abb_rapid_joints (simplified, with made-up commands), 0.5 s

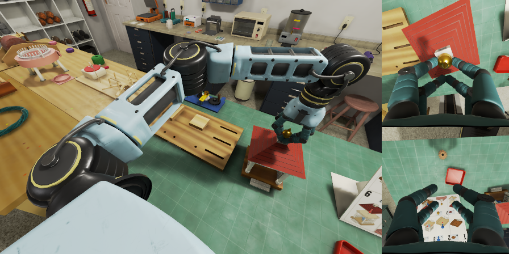R joints 146 79 -121 112 -71 109 114, 379 -369 320, 0 0 -100, -17 99 0, 26, tips 19 -22 131, 19 21 131, -19 22 131, -19 -21 131. L joints 102 15 -93 74 -79 93 -33, 521 36 235, 0 0 -100, -2 -100 0, 19, tips 19 17 130, 19 -18 131, -19 -5 127, -19 7 127. Torso joints 751. Base. Camera 111 53 590, 49 46 -74, 68 -73 0
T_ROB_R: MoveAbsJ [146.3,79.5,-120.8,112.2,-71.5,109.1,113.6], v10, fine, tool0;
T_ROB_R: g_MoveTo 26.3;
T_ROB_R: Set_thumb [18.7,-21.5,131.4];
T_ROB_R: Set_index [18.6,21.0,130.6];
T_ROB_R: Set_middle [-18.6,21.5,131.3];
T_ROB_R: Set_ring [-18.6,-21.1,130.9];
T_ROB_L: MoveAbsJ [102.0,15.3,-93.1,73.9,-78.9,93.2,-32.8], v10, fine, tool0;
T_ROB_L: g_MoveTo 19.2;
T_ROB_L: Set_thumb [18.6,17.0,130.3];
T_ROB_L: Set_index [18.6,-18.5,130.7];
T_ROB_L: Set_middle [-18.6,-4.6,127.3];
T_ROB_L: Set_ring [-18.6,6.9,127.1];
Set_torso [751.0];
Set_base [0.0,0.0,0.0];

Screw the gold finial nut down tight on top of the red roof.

T_ROB_R: MoveAbsJ [146.3,79.6,-120.8,112.2,-71.5,109.1,113.5], v10, fine, tool0;
T_ROB_R: g_MoveTo 26.0;
T_ROB_R: Set_index [18.6,20.7,130.5];
T_ROB_R: Set_middle [-18.6,21.4,131.4];
T_ROB_R: Set_ring [-18.6,-21.4,130.9];
T_ROB_L: MoveAbsJ [99.6,16.8,-90.1,72.4,-82.2,95.4,-104.7], v40, fine, tool0;
T_ROB_L: g_MoveTo 4.3;
T_ROB_L: Set_thumb [18.5,3.6,125.4];
T_ROB_L: Set_index [18.6,3.5,121.6];
T_ROB_L: Set_middle [-18.6,5.0,122.7];
T_ROB_L: Set_ring [-18.6,-3.0,121.9];
